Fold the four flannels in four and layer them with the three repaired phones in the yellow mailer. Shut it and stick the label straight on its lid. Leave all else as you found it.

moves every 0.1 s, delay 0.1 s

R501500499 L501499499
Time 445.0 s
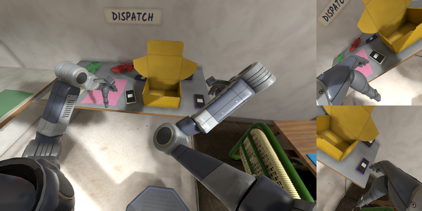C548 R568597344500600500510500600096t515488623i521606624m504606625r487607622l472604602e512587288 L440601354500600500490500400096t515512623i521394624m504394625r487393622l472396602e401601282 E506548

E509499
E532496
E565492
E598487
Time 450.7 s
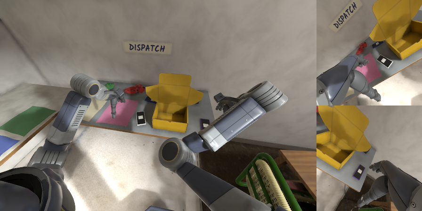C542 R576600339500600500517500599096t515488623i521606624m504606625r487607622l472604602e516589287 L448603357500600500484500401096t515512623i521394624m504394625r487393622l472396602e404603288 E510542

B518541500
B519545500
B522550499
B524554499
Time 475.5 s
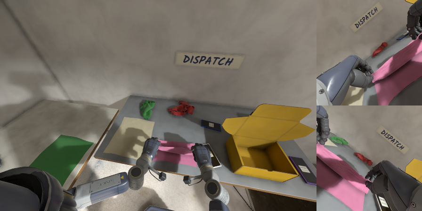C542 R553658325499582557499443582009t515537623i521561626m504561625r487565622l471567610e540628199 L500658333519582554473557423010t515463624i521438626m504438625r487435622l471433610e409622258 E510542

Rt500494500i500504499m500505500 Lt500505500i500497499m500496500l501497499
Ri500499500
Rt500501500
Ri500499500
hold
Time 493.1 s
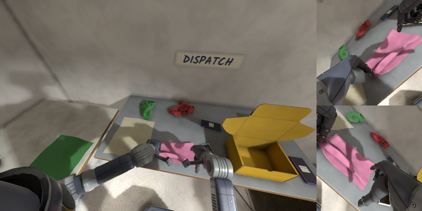C542 R550657313500600500499500600071t514488622i516604625m506544575r490539569l479539561e547635216 L499657321500600500467500406000t514451623i522450626m503449627r487453622l472451609e418624270 E510542

R500499499500496500500t501519502i499488501
R500499499500493500500i499488500r500501498
R499500499500490500500t501514501
R499500498500487500500t500512500i500493499
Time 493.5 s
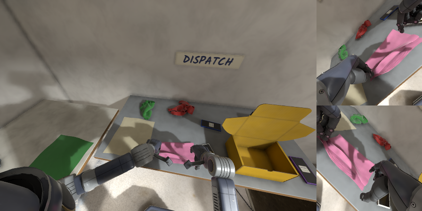C542 R550657313500600500491500600047t515505624i515590626m506544575r490540566l479539560e548635216 L499657321500600500467500406000t514451623i522450626m503449627r487453622l472451609e418624270 E510542

R500500498500485500500t500511500i500488500
R500499499500484500500t500510500i500487500
R499499499500484501500t500509500i500488500
R498500499500484501500t500508500i500489500
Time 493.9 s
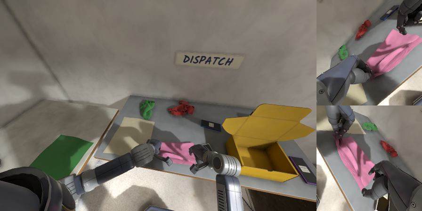C542 R550657313500600500469500595028t515518625i515578625m506544575r490540566l479539560e550635219 L499657321500600500467500406000t514451623i522450626m503449627r487453622l472451609e418624270 E510542

R499500498500483500500t500501500i500496500m500500499
R499499498500483500500t501515496i502482496m500500497r500501498l500500498
R499500499500484500500t500503500i500497500m501500500r500501500l500500499
R499500499500484500500t501514497i501486497m500500499r500500499l500500499
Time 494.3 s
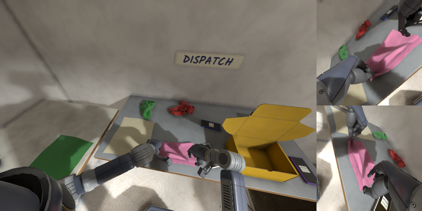C542 R549657313500600500446500584011t515528623i516565624m506544573r490540565l479539559e553636223 L499657321500600500467500406000t514451623i522450626m503449627r487453622l472451609e418624270 E510542

R499500499500483500500t500496502i499506502m500500502r500500501l500500501
R499500499500483500500m500500501
R499502499500483501500
R499503498500484501500i499503500
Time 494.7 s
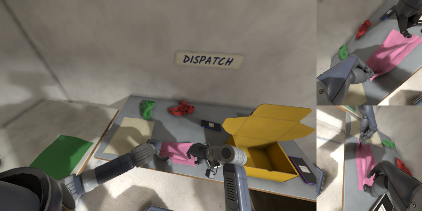C542 R548658313500600500424500565014t515527625i516568626m506543574r490540566l479539559e560636229 L499657321500600500467500406000t514451623i522450626m503449627r487453622l472451609e418624270 E510542

R499504498500484500500
R498504499500483500500
R498505499500483500500
R499506499500485500500
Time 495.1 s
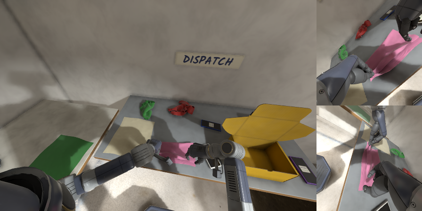C542 R548660313500600500411500546015t515526625i515568625m506543574r490540566l479539560e564636233 L499657321500600500467500406000t514451623i522450626m503449627r487453622l472451609e418624270 E510542

R499505499500487500500
R499504499500488500500e512497507
R499503499500491500500
R500502499500495500500
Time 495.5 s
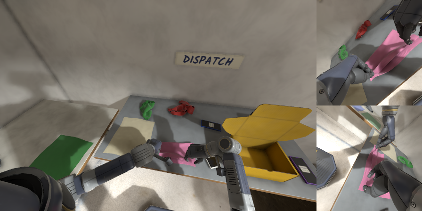C542 R548662312500600500404500528015t515526625i515568625m506543574r490540566l479539560e568635237 L499657321500600500467500406000t514451623i522450626m503449627r487453622l472451609e418624270 E510542

hold
hold
R499503499
R499506498500499500500
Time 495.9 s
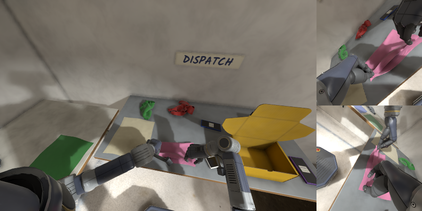C542 R547663312500600500403500525015t515526625i515568625m506543574r490540566l479539560e569635238 L499657321500600500467500406000t514451623i522450626m503449627r487453622l472451609e417624269 E510542

R499507498
R499508498
R499508498501499500500
R499506499
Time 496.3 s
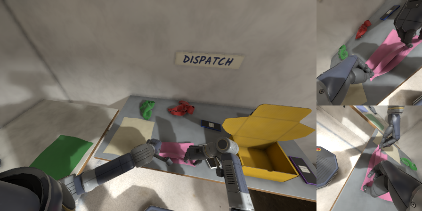C542 R547666312500600500403500524015t515526625i515568625m506543574r490540566l479539560e568635237 L499657321500600500467500406000t514451623i522450626m503449627r487453622l472451609e417624269 E510542

R500504499
hold
R500504499t499499499
hold
Rt499505500i500497501
Rt500504500
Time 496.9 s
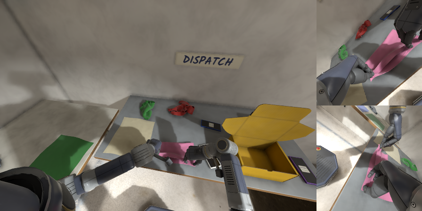C542 R547667312500600500403500523016t515525624i515568625m506543574r490540566l479539560e568635237 L499657321500600500467500406000t514451623i522450626m503449627r487453622l472451609e418624270 E510542

Ri500496500
Rt500504500i500493500
Rt500504500
Ri501496500
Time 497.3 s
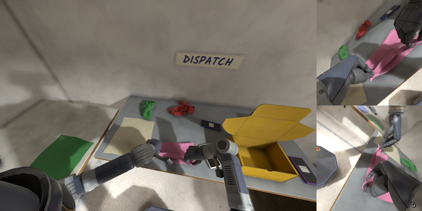C542 R547667312499600501403499523011t515529624i515565626m506543574r490540566l479539560e568635237 L499657321500600500467500406000t514451623i522450626m503449627r487453622l472451609e418624270 E510542

Rt500504500i500499499
Rt500504500
Rt500504500
Rt500504500
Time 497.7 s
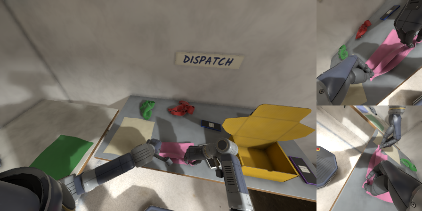C542 R547667312499600501403499523005t515533624i515564626m506544574r490540566l479539560e568635237 L499657321500600500467500406000t514451623i522450626m503449627r487453622l472451609e418624270 E510542

Rt500504500
Rt500504500
Rt500505500
Rt500505500
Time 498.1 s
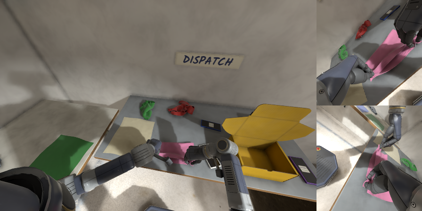C542 R547667312500600501403500523002t515537625i515564625m506544574r490540566l479539560e568635237 L499657321500600500467500406000t514451623i522450626m503449627r487453622l472451609e418624270 E510542

Rt500505500
Rt500506500
Rt500506500
Rt500503499i500498499
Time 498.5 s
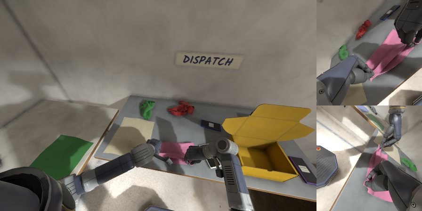C542 R547667312500600501403500523000t514541625i515564625m506544574r490540566l479539560e568635237 L499657321500600500467500406000t514451623i522450626m503449627r487453622l472451609e418624270 E510542

Rt502518492i503482494m500500498r500500499l500500499
Rt505533481i506468485m500500497r500500497l500500497
Rt507540473i508461477m500500497l501500497
Rm500500497r500500497
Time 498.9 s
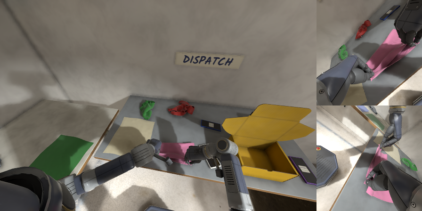C542 R547667312500600500403500523000t515547623i516559624m507544572r490540563l479539557e568635236 L499657321500600500467500406000t514451623i522450626m503449627r487453622l472451609e418624270 E510542

Rm500500497r500500497l501501497
Rm500500497
Rt507537475m500500497r500500497
Rm500500497r499500497l500500498
Rm500500497l500500498
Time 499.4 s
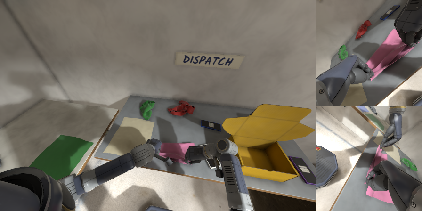C542 R547667312500600501403500523000t515548623i517559624m507544568r491540560l479540554e568635236 L499657321500600500467500406000t514451623i522450626m503449627r487453622l472451609e418624270 E510542

Rm500500497r500501497l500500498
Rm500500497r500501498l500501498
hold
Rm500501498r500501499
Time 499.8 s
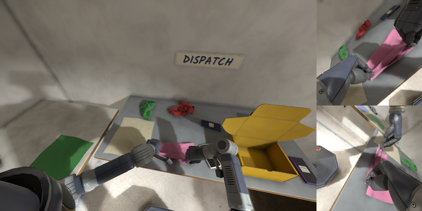C542 R547667312500600501403500523000t515548623i517559624m507544565r490541557l479540552e568635236 L499657321500600500467500406000t514451623i522450626m503449627r487453622l472451609e418624270 E510542

R500501499l500501499
R501496500499502500500r500501499 L501496500
R501489501499505500500r499501499 L501492501
R502481502500507500500 L500489501
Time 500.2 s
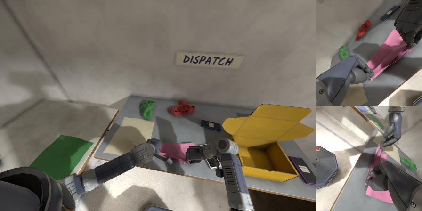C542 R547666312500600500403500525000t515548623i517559624m507545563r490542556l478542551e568635236 L499656321500600500467500406000t514451623i522450626m503449627r487453622l472451609e418624270 E510542

R502477502501508500500 L500487501
R501475502500509500500r500501500 L500486501
R501475502500509500500 L500487501
R502476503500508500500 L501487502
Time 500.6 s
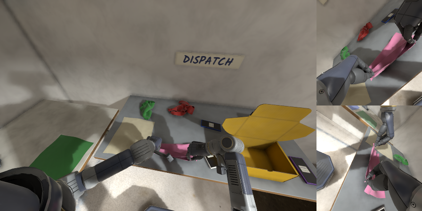C542 R548654314500600500408500539000t515548623i517559624m507545563r490543556l478542551e569635238 L499650322500600500467500406000t514451623i522450626m503449627r487453622l472451609e420624272 E510542

R502477503500508500500 L501487502
R502480502500507500500 L500489501
R501484501500506500500 L500491501
R501490501 L500494500
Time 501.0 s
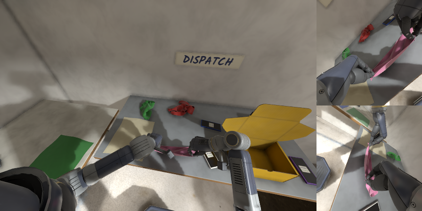C542 R549646315500600500413500549000t515548623i517559624m507545563r490543556l478542551e571634241 L499645323500600500467500406000t514451623i522450626m503449627r487453622l472451609e421623275 E510542

hold
R500500499
hold
hold
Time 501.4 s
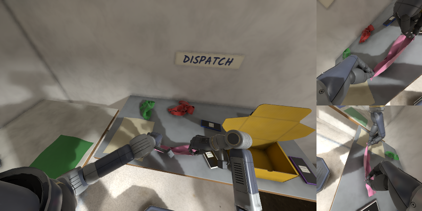C542 R549645315500600500413500549000t515548623i517559624m507545563r490543556l478542551e571634241 L499645323500600500467500406000t514451623i522450626m503449627r487453622l472451609e421623275 E510542

hold
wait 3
R499495499501501500500 L500495500501500500500
R499490500502501500500 L500490500502500500500
R500485500503501500500 L500485500503500499500e500496508
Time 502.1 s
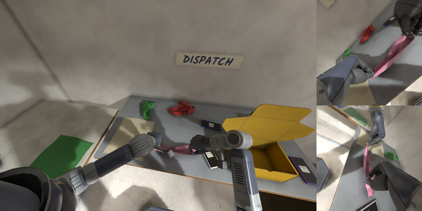C542 R548644315500600501413500550000t515548623i517559624m507545563r490543556l478542551e571634241 L499643323500600501467501406000t514451623i522450626m503449627r487453622l472451609e421623276 E510542

R500481500504502500500 L501481500504500499500
R500477500505503499500 L501477499505500499500
R499474500505503499500 L502475499505500499500
R499474499505502499500 L501474499505500499500
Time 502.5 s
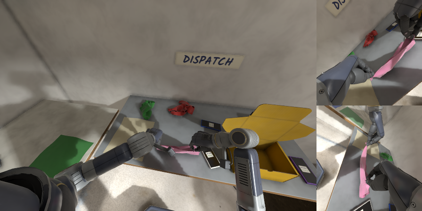C542 R548633316501600508415497553000t515548623i517559624m507545563r490543556l478542551e574633244 L500633324501600508467508406000t514451623i522450626m503449627r487453622l472451609e423621281 E510542

R500474499505502499500 L501474499505500499500
R500474499505503500500 L501474499505500499500e504491517
R499474499505503500500 L501474499506500499500
R499474499506502499500 L500474498506500499500
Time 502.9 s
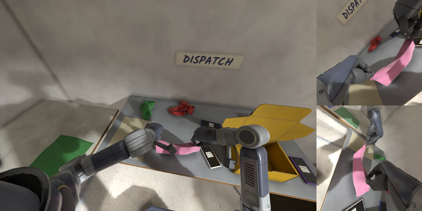C542 R548623316502599515417494555000t515548623i517559624m507545563r490543556l478542551e576631247 L500623324503599515467515407000t514451623i522450626m503449627r487453622l472451609e424619286 E510542

R500474498507502499500 L500474497506500499500
R500474497507503500500e511493510 L500474497506500499500
R499474496506503500500e511493510 L500474497507500499500
R500474496506502500500 L500474496507500499500
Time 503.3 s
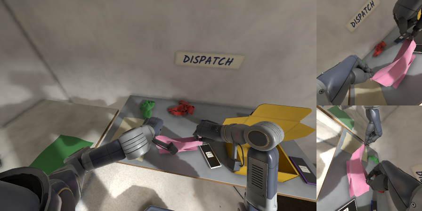C542 R548612316504597524419489557000t515548623i517559624m507545563r490543556l478542551e580629252 L501611324504597524467524409000t514451623i522450626m503449627r487453622l472451609e427615292 E510542

R499474496507502500500 L499474496507500499500
R499474496507502499500 L499474495507500499500e508486518
R499475496507502499500 L499475495506500499500e509485518
R499477495506502500500e513488511 L499477495506500499500e509486515
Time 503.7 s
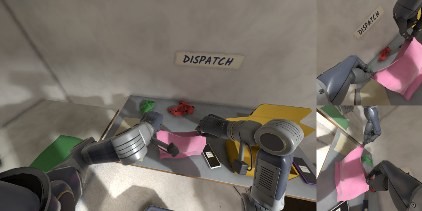C542 R548600315506594534421484558000t515548623i517559624m507545563r490543556l478542551e584625257 L500600323506594534468534412000t514450623i522450626m503449627r487453622l472451609e430610299 E510542

R499479495505502500500e518487508 L500480496505500499500
R500484496504501500500e516488505 L500484496504500499500t508460474
R499489497503501500500e511492503 L499488496503500500500
R499494498e506496502 L499494498502500500500
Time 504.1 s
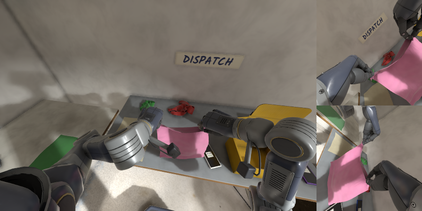C542 R548592314506591540422479559000t515548622i517559624m507545563r490543556l478542551e590620261 L500592321507591541468541414000t513450623i522450626m503449627r487453622l472451609e434605305 E510542

R499497499501500500500
hold
hold
hold
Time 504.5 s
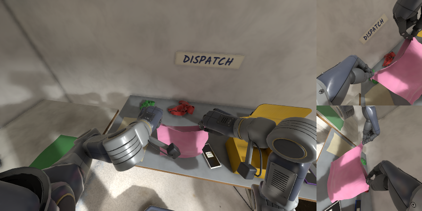C543 R548591314507591542422479559000t515548622i517559624m507545563r490543556l478542551e592619262 L500591321507591542468542415000t513450623i522450626m503449627r487453622l472451609e434604306 E510542

hold
hold
L500499499
hold
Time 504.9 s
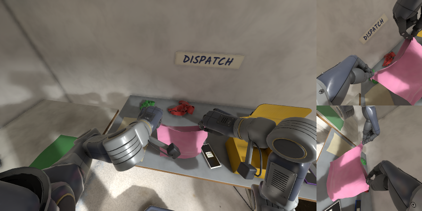C542 R548591314507591542422479559000t515548622i517559624m507545563r490543556l478542551e591619262 L500591321507591542468542415000t513450623i522450626m503449627r487453622l472451609e434604306 E510542

hold
hold
hold
hold
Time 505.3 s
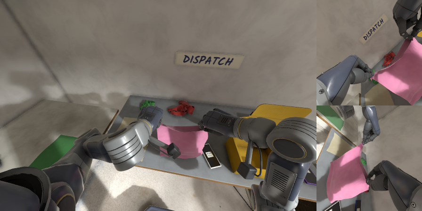C542 R548591314507591542422479559000t515548622i517559624m507545563r490543556l478542551e591619262 L500591321507591542468542415000t513450623i522450626m503449627r487453622l472451609e434603306 E510542

hold
hold
hold
hold
hold
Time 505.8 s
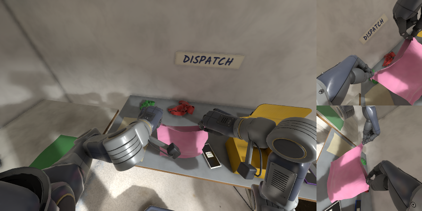C542 R548591314507591542422479559000t515548622i517559624m507545563r490543556l478542551e591619262 L500591321507591542468542415000t513450623i522450626m503449627r487453622l472451609e434603306 E510542

hold
hold
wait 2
R498501494500499499500 L497501495
R496503490499498499500e505500495 L494503491e494499498
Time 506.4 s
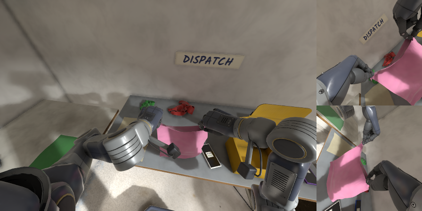C542 R548591314507591542422479559000t515548622i517559624m507545563r490543556l478542551e591619262 L500591321507591542468542415000t513450623i522450626m503449627r487453622l472451609e434603306 E510542

R494505487499496499500e510498491 L491506487e486492501
R493506485499495498500e511498490 L490507486e481487502
R492508485498494498500e510498490 L491507489e485493499
R492509488497494498500e510498490 L495504494e492499498
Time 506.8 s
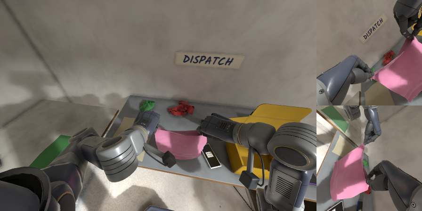C542 R545594308507591540418482554000t515548622i517559624m507545563r490543556l478542551e596618258 L497594316507590542468542415000t513450623i522450626m503449627r487453622l472451609e428600306 E510542

R496506493498496498500e506498494
R499502497e502499498
hold
hold
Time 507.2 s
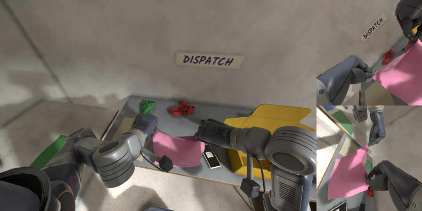C542 R544596306507592539415485550000t514548622i517559624m507545563r490543556l478542551e597618256 L496595316507591542468542415000t513450623i522450626m503449627r487453622l472451609e427600306 E510542

hold
hold
hold
R500499499
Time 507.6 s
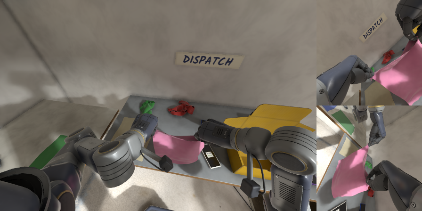C542 R544596306507592539415485550000t514548622i517559624m507545563r490543556l478542551e598618256 L496595316507591542468542415000t513450623i522450626m503449627r487453622l472451609e427600306 E510542

hold
hold
L499499498
hold
